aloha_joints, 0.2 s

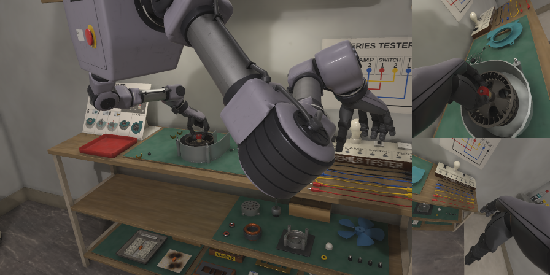R joints -24 56 140 26 -69 42, 380 -359 334, 0 0 -100, 100 0 0, 96, tips 15 -12 123, 26 105 124, 5 106 125, -16 106 122, -40 102 103. L joints -5 31 89 52 -51 -35, 431 421 100, 0 -1 -100, -90 44 0, 19, tips 15 -30 124, 22 -64 125, 5 -64 125, -12 -42 56, -28 -39 51. Torso joints 650. Base. Camera -295 -772 667, 50 78 -38, 82 -56 -8
[-0.093, 0.550, 1.548, 0.912, -0.894, -0.609, 0.20, 0.015, -0.030, 0.124, 0.022, -0.064, 0.125, 0.005, -0.064, 0.125, -0.012, -0.042, 0.056, -0.028, -0.039, 0.051, -0.416, 0.973, 2.440, 0.446, -1.210, 0.739, 1.00, 0.015, -0.012, 0.123, 0.026, 0.105, 0.124, 0.005, 0.106, 0.125, -0.016, 0.106, 0.122, -0.040, 0.102, 0.103, 0.650, 0.000, 0.000, 0.000]

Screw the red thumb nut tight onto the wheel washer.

[-0.017, 0.577, 1.463, 1.097, -1.028, -0.935, 0.05, 0.019, -0.064, 0.109, 0.020, -0.046, 0.119, 0.005, -0.049, 0.118, -0.012, -0.042, 0.056, -0.027, -0.039, 0.051, -0.423, 0.988, 2.439, 0.446, -1.200, 0.751, 1.00, 0.015, -0.012, 0.123, 0.026, 0.105, 0.124, 0.005, 0.106, 0.125, -0.016, 0.106, 0.122, -0.040, 0.102, 0.103, 0.650, 0.000, 0.000, 0.000]
